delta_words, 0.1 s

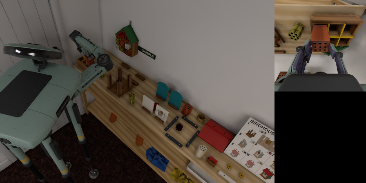R -365 1004 1337, 25 93 27, -74 0 67, 51. Base. Camera 1187, 4 73 68, 100 -6 0

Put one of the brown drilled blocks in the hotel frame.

R left 1 down 6 away 4 tipaway 0 close 10 B500500500
